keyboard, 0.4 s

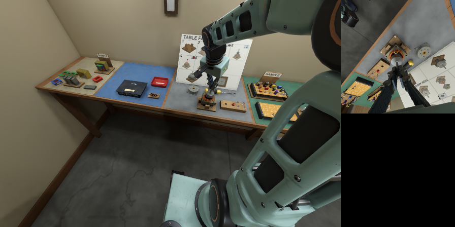R 219 382 495, 29 92 28, -72 1 70, 7. Base. Camera 522, 0 78 63, 100 0 0

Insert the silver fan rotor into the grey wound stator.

> f3 x7
